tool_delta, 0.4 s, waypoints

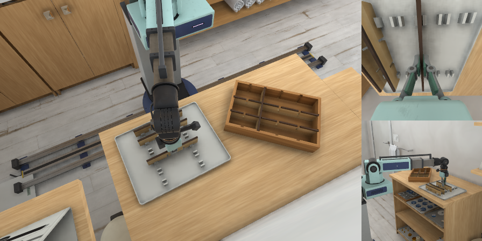R -61 785 299, 0 100 0, 44 0 -90, 5. Base. Camera 831, -3 88 47, 100 4 0

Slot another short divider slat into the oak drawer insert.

R509504430500500500495 B500500500
